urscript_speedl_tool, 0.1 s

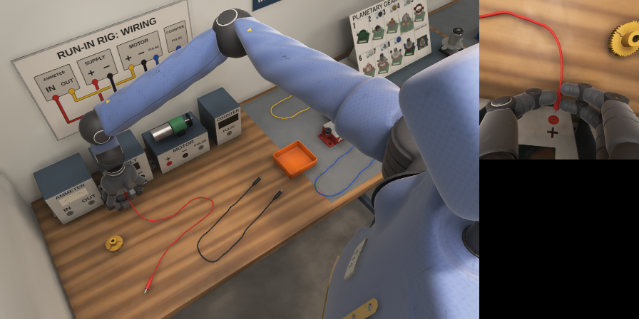R -395 1104 707, -4 100 5, -79 0 -62, 4, tips 0 -15 159, 15 12 160, -15 12 160. Base. Camera 1142, -2 79 62, 100 3 0

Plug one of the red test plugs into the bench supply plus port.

speedl(in_tool([-0.022, -0.009, 0.001, -0.01, 0.00, -0.04]), a=5)
rq_move(255)
set_thumb([0.000, 0.000, 0.000])
set_index([0.000, 0.000, 0.000])
set_middle([0.000, 0.000, 0.000])
set_base([0.000, 0.000, 0.00])
